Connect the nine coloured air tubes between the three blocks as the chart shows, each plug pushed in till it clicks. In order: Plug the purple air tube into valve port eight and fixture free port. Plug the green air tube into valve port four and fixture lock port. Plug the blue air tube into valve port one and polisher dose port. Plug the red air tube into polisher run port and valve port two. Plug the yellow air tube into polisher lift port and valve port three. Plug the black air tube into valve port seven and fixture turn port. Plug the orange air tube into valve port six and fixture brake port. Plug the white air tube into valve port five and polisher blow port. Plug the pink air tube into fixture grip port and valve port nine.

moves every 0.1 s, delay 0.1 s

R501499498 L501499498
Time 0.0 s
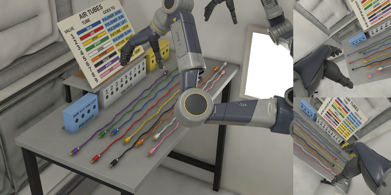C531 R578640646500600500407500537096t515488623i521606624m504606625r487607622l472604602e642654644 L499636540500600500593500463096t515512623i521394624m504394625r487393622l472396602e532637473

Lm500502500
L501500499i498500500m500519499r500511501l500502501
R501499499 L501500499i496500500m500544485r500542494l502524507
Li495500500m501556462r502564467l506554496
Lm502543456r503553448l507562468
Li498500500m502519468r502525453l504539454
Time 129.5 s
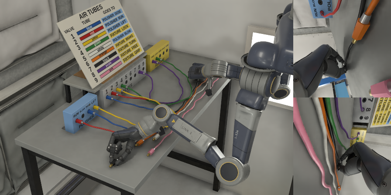C531 R563726676525564572406500533001t515534624i516558626m506543573r490540565l479539558e647717640 L472726528460564434586501449001t515465624i516442626m507457572r490460564l479461558e569711496

Ri502476489m500500497r500500497l501501497 Lm500500497r500500497l500500498
Rt503520492m500500497 Lm500500497r500500497l500500498
Rt504521492i504476489m500500497r500500497 Lt503479492i503524489m500500497r500500497l500500498
Rm500500497r500500497l500500498
Lt504479492m500500497r500499497l500499498
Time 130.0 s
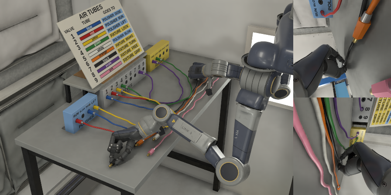C531 R563725677525564573406499533000t514536624i518558626m506543568r490540560l479540554e648717640 L472725527460564434586501449000t514464624i517442626m507457568r491460560l479460554e569711496

Rt504518494i504480492m500500497r500501497l500500498 L502502501500500499500
R501499500t504520493i504478491m500500497l500501498 L502501501m500500497l500499498
R501496500t504521492i504477490 L502498501
R501494499m500501498r499501499 L501494501m500499498r499499499l500499499e493496496
R501489500t503518493i501480491l500501499 L501488500
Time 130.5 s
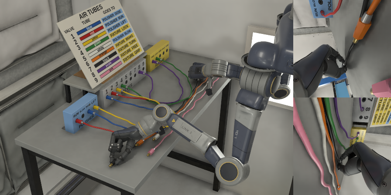C531 R563725677526564572406500533001t515535624i518558626m506544564r490541557l479541551e647717640 L472725528461564434586501449000t514465624i518442626m507457564r491459557l479459552e569711496

R501489499t502511496i500486495r499502499 L501488500t504485495i500517493l500499499
Rt502509497i501489496m500501499 Lt504491497i499512496m500499499r500499499
R501498500t502510497
Li501511496r500498499
L501499500t501489497
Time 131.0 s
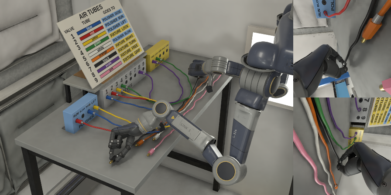C531 R563722676525564572406500533002t516534624i516558626m506545562r490543556l478542550e646716642 L472721528461564434586500449003t517466624i516442626m507455562r490458556l478458551e566709495

hold
hold
L501499499
hold
hold
hold
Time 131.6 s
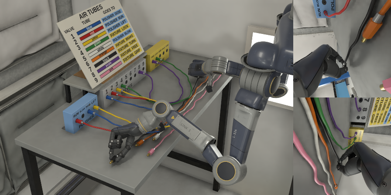C531 R563722676526564572406500533003t516534624i516557626m506545562r490543556l478542550e646716642 L472721527461564434586500449003t517466624i516442626m507455562r490457556l478458551e566709495

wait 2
R501495501500499500500t501514496i502487496 L501495502500501500500t500486495i502514495m500500501
R499489503500498499500t501515495i502486495 L500489505500502499500t500485495
R495480508500496498500 L499481515499504498500
R490472513500494498500 L498473525498507498500
R485468517499492498500 L497468534498509497500
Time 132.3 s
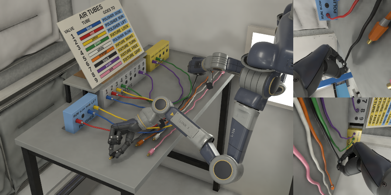C531 R562717678524564573405502530002t516534624i516558626m506545562r490543556l478542550e643715647 L471717531459564435584499446002t516466624i516442626m507455563r490457556l478458551e562707495

R483468519499490497500t501516495i503484494 L496467540499511496500
R483471521500489496500t502519493i504481492 L497471544499513495500e458476510
R484475522500488496500t502522492i504478491 L498475546499514495500t500484495i503516494e462476513
R485480523499487497500t502524490i503475488 L499479548499515496500e467480518
R485484524499486497500t503527488i502472486 L501484550500515496500e472482521
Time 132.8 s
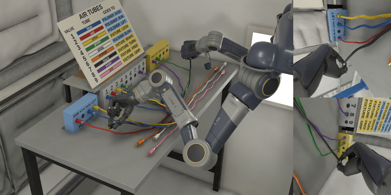C531 R552701689514563576401508512002t516535624i519557626m506545562r490543556l478542550e635705663 L470701553451566443570491429002t516466624i516442626m507455563r490457556l478458551e541696500

R486487524499486497500t504530486i504470484 L503487551501516496500t502481493i503519492e476484522
R488490523499485497500 L505489551501517496500t503478491i504522490e480485522
R490493523500485497500t505529487 L507492551501517497500t503475490i504525489e483488522
R491494523500485497500 L508493551502517497500t504472488i506527487e486489523
R492496522499484498500 L509495551503517497500t504470486i506530485e489491522
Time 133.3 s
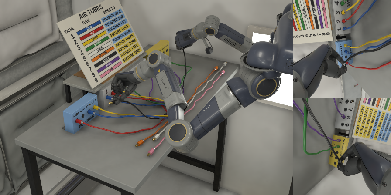C531 R544695702498564577402515484001t515535624i516558626m506545562r490543556l478542550e635696673 L472695582441570459544486411002t515465624i516443626m507455563r490457556l478458551e529688513

R494497521499484498500 L510497551503518498500e491492522
R495499520500484498500 L512500550503518499500e494495521
R496501519500484499500 L514501550503518499500e495496521
R497502519501484499500t504526489i505473487 L515502549504518500500e497497520
R498503519501484499500t504529487i506470485 L515503549505518501500
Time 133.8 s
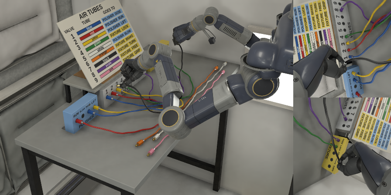C531 R540694714478566572412519456001t516535624i516557626m506545562r490543556l478542550e639690678 L479694612434573484512489401001t514464624i516442626m507455563r490457556l478458551e525683525

R499505519501484499500t502522491i504477490 L516506548504518501500
R500508518501484499500t502524490i505476489 L516508548504518501500
R499509518501484500500t500516494i503482493r500501499 L516509547505518502500
R499511517502484500500t499513496i502485495 L516511545505518503500t508471487
R500514515502485500500r500501500 L515515542504517504500
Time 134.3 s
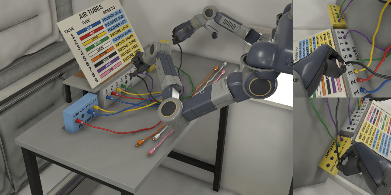C531 R539698724459565564429521432001t518535624i516558626m506545562r490543556l478542550e640686681 L488698640432572512478496402001t512464624i516442626m507455563r490457556l478458551e525683536

R500516514502487500500i503484494 L513519539504515504500e503500518
R499520512502488500500 L512521534504513504500e503500516
R499522510502490500500 L510522529503512504500
R499521508502493500500 L507522521502509503500
R499520504501495500500 L504520513502505502500
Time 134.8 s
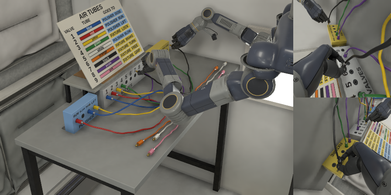C531 R538709733444563554448524418002t517535624i516558626m506545562r490543556l478542550e635684681 L496709663434566536451499413001t514465624i516443626m507455563r490457556l478458551e528684547

R499515501 L501515505t507473488i505527487
R499509499 L500509500501501500500t506481493i503519493m500500499
Lt505486495i502514495
L501500498t503486495
Lt501486495
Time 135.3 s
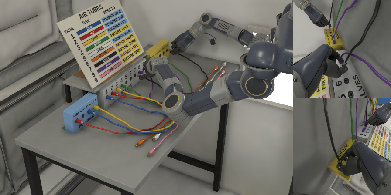C531 R537715734442563552451524416002t516535624i516558626m506545562r490543556l478542550e634685681 L496715666435564539448500414002t518465624i516442626m507455562r490457556l478458551e529685548

R501499499
hold
hold
R500498498
R500498497 L500499497
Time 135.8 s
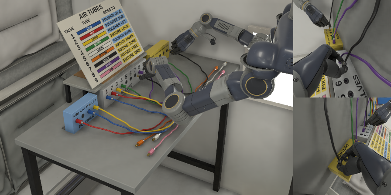C531 R537715734442563552451524416002t516535624i516558626m506545562r490543556l478542550e634685681 L496715666435565539448500414002t518465624i516442626m507455562r490457556l478458551e529685548

hold
Lt500486495
hold
hold
L501499499
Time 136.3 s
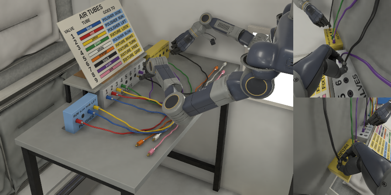C531 R537715734442563552451524416002t516535624i516558626m506545562r490543556l478542550e634685681 L496715665435565539448500414002t517465624i516442626m507455562r490457556l478458551e529685548

hold
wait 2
Lt500486495i503515494
hold
R500498499500499499500 L500499499499502499500
R499498500500499497500 L499498499499504498500
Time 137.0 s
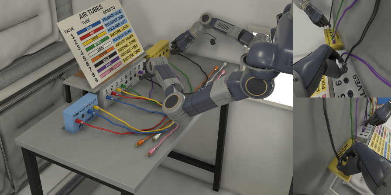C531 R537715734442563552451524416002t516535624i516558626m506545562r490543556l478542550e634685681 L496715665435565539448500414002t516465624i516442626m507455562r490457556l478458551e529685548

R499498501499499496500 L498498499499505497500
R499498500499498495500t499514495 L497497499498505497500
R498498500 L497498500499504498500
R497499501 L496498501500502499500
R496499501 L496498502
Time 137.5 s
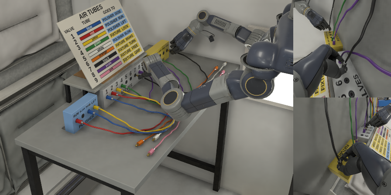C531 R536715735445567550455526415002t515535624i516558626m506545562r490543556l478542550e629680683 L495715666441569543441500419002t516465624i517442626m507455562r490457556l478458551e528682550

R495498501 L495499502
R497498500
L497499499t500484495i502517494m500500501
Lt500480493i503520492
Lt500477491i503523490
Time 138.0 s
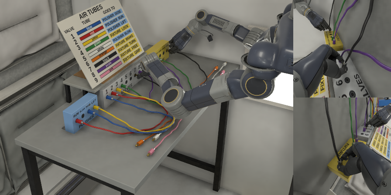C531 R535715736445567550455526415002t514534624i516558626m506545562r490543556l478542550e628679683 L494715667441569543441500419002t517465624i517442626m507455562r490457556l478458551e528681552

Lt501474489i503527487
Rt502516494i502483493 Lt502472488i501529486
Rt502520493i503480492 L499499499t503471487i503531484
Rt502515494i503485494 L500499498500499500500
Rt502515495 L500499497500497500500i506530485
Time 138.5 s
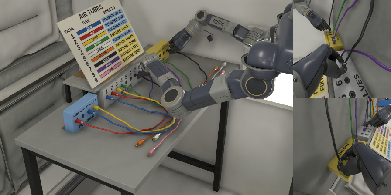C531 R534715736445567550455526415002t515534624i516557626m506545562r490543556l478542550e627679683 L494715667442569543441500419001t516465624i516443626m507455563r490457556l478458551e528681552

Rt502518494i503482493 L502499498499493498500
R500499499t501515495i502485494 L504499498499490497500i506529485e497494502
Rt501518494i502482493 L505498499499491498500t503479492i504522491m500500499e498494503
R500499499500500500500t502521492i504479491 L503498499499493498500t502486496i502514495
Rt502524490i504476489
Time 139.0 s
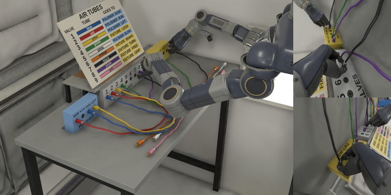C531 R534715736445567550455526415002t515535624i516558626m506545562r490543556l478542550e627679683 L495715666439571534451500413001t515465624i516442626m507455563r490457556l478458551e527680552

Rt503527488i505473487 L501499499500499500500
Rt503528488i505472487
Rt502519493i502479491
Rt501517494i502481493
Rt502521492i504478491
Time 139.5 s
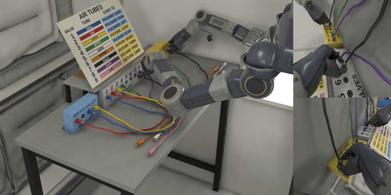C531 R534715736445567550455526415001t515535624i516558626m506545562r490543556l478542550e627679683 L495715667438572532454500411002t515465624i516442626m507455562r490457556l478458551e528680552

Rt502518493i504481492 L500500498500502499500
Rt502521492i504477490 L500500498499505498500
L499499498
Rt501513496i500485495 L498499499
L497499501
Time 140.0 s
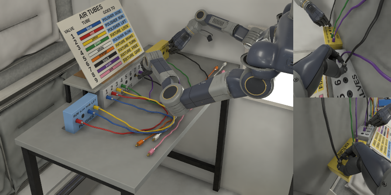C531 R534715736445567550455526415001t516535624i519558626m506545562r490543556l478542550e627679683 L495715667441574534450500413002t515465624i516442626m507455562r490457556l478458551e527679553

L496499502
Ri501485494 L497499501
hold
Lt502484494i503516494
Lt502481493i504519493m500500501
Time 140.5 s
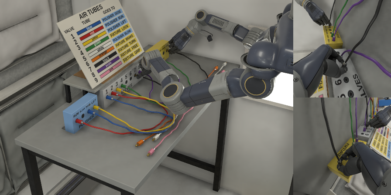C531 R534715736445567550455526415002t515534624i517558626m506545562r490543556l478542550e627679683 L493715668441574534450500413002t516466624i516442626m507455562r490457556l478458551e528678554

L499500498500501500500t502477490i504523490
R498499499501500503500 L497500499500503500500t501482494i502518493
R496500500503501506500t502515495i501486495 L496499501500505499500t500485495i499516494
R494500502503501505500t502517494i502483493e500502500 L493498503t501482494i501520492
R492500504t502521492i502480491 L491498504t502478491i504523490
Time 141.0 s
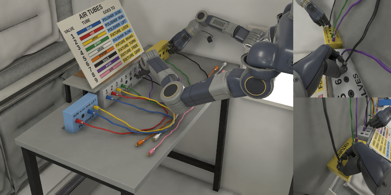C531 R533715736443564551453526415002t516534624i517558626m506545562r490543556l478542550e628681682 L492715668443574536447500415002t516465624i516442626m507455563r490457556l478458551e528678555

R491498505t502523491i504477490 L490498503t501475490i504525489
R490498506t502526489i505474488 L488499503501500501500t500472488i505527487
R491498505t502528487i506472486 L489500503t499470486i506529485
Rt501529486i506470485 Lt497470486
R498499501t500529487 L499501499
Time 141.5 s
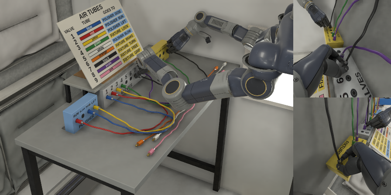C531 R531715737442563551453526416001t518535624i516557626m506545562r490543556l478542550e625678683 L490714669444574537445500416001t520465624i516443626m507455563r490457556l478458551e529676558

R503500498 L503501497
R504500497 L505501496
R503499497 L506501496t498476489i504524489m500500499
R501499498 L504500498t499476490
R499499499t501528488i506472486 L502499499t500473488i505528487
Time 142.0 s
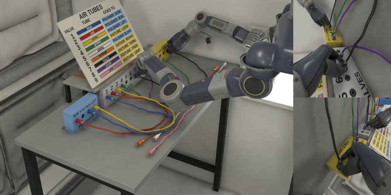C531 R532715737442563552453526416001t517535624i516557626m506545562r490543556l478542550e628681682 L490715669443573537446500416001t517465624i516442626m507455563r490457556l478458551e528678556

Rt500522491i504477490 L501499499t501470486i505531484
R499499499t500519493i504480492
Rt499519493 Lt501472487i505529485
Rt498514495i500484494 Lt500480492i504522491
Rt499518494i496481492 Lt499487495i503515494
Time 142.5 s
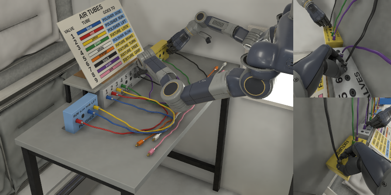C531 R531715737442562552452526416001t517535624i523557626m506545562r490543556l478542550e627680682 L490715669443574537446500416001t516465624i516442626m507455562r490457556l478458551e528677557

Rt500520493i496479491
R500498499t503521492i501477490 Lt499484495i502517494
Li502516494
Rt503521492i493478490
Rt505520492
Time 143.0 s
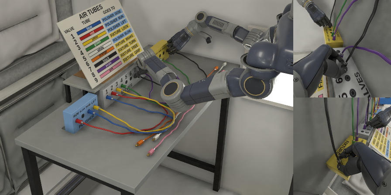C531 R532715737442563552452526416000t515536624i523557626m506545562r490543556l478542550e628680682 L490715669443574537446500416002t516466624i516442626m507455562r490457556l478458551e528677557

hold
hold
Rt506517494i500478491 Lt499486495i502514495
Rt503507498i500492497 Lt500494498i501506498
Rt499500500i499501500 Lt500501500i500499500
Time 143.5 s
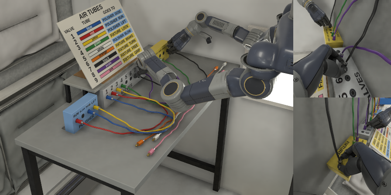C531 R532715737442563552453526416001t514536623i521558627m506545562r490543556l478542550e628680682 L490715669443574537446500416002t516466624i516442626m507455562r490457556l478458551e528677557

Rt498498500i497502500 Lt500502500i500498500
Rt499497500i499503500 Lt500503500i500497500
Rt499496500i499503500 Lt500503500i500496500
Rt500495500i497506499m500499504r500498503l501498502 Lt499505500i499495500m500501504r500502504l500502503
Rt501497500i497504499m500498507r500499503l500498505 Ll500501503
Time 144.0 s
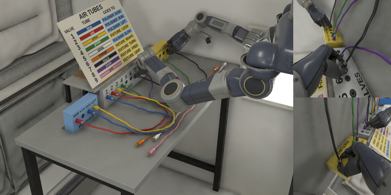C531 R532715737442563552453526416007t514532624i520562627m506545562r490543556l478542550e627680682 L490715669443574537446500416008t516469624i516438626m507455562r490457556l478458551e528677557

Ri497502499m500499508r500498506l500499504 Lt499504500m500501508r500502507l501502506
Rm500499507r500499504l500499506 Lt499503500m500500504r500500504l500500504
Rm500500505 Lr500500504l500500503
R500498498t500500501i499499500m500500502r500500502l501499504 L501498499i500500499m499500502r500500502l500500502
R501497498m500500502r500500502 L501497498t498501500r500500502
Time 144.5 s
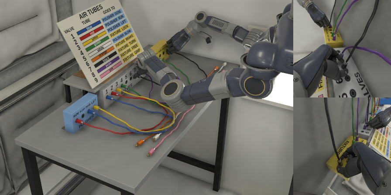C531 R532715737442562552453526416010t515529624i516565626m506543572r490541562l478539557e627680683 L490715669443574537446500416012t516473624i515435626m507456569r490459563l478460557e528677557

R504491495r500500502 L504490497r500500502
R507484493r500500502 L507482494m500500502l501500501
R511479490500503500500 L508478486500497500500t500498500m500500502r500501501
R515478489499507499500 L508479478500494500500t501497500m500500502r500501501l500501501
R518481487498512498500r500499501 L507483469500490501500m500500502l500501501
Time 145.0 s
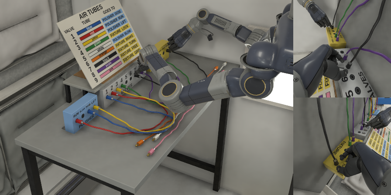C531 R535708734444563554450526417009t515529625i516564626m506543574r490541565l479539559e634682683 L493707665442574535448500414012t514473624i515435625m506456572r490459566l479460559e525677550

R519486486497516498500 L506488462499486502500m500500502
R519490487497519498500 L504493458499484502500
R519492487498519498500e518506497 L504495457500483501500
R520494487498519498500 L504496457499483501500
R520495487499519498500 L503496456499483501500
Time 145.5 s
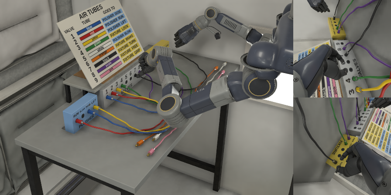C531 R546702728465567566427525436009t515529625i516564626m506543574r490540566l479539559e645687680 L494702643433572518473499404010t515471624i515435625m506457574r490460566l478461559e525683534

R520496487500519499500 L503498456499483502500
R520497487500520500500 L503498456499483502500e508512480
R520497487500520500500 L503499456499483501500e508510482
R520498487501519500500 L503499456499483501500
R520499488502519501500 L503500457499483502500
